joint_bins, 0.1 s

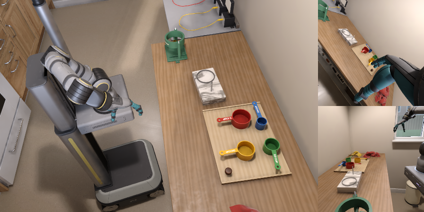R joints -15 -29 -79 85 5 85 -67, 153 -337 371, 0 0 -100, 100 0 0, 81, tips 13 -10 103, 18 89 104, 3 90 105. Torso joints 577. Base. Camera 189 -937 1131, 9 62 -78, 96 -27 -10

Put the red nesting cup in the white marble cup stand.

129 128 129 128 128 128 128 255 128 128 128 128 128 128 128 128 128 128 146 113 123
